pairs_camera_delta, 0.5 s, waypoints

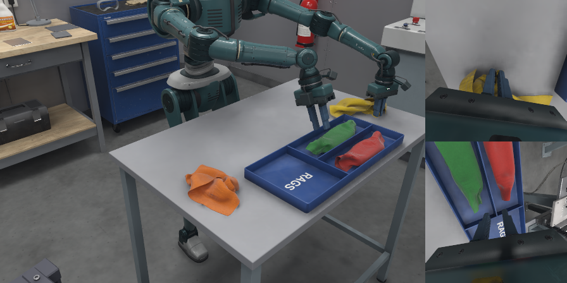R 331 -49 1183, 29 93 21, 61 -1 -79, 27. L 637 -111 1497, 2 88 48, -91 21 -35, 8. Base. Camera 665, -2 -87 -49

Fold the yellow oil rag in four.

R: position x=+1 y=+0 z=+0 | L: rotation rx=+0.1 ry=-0.1 rz=+0.1 grip=-1 | base forward=+0 left=+0 turn_left=+0.0
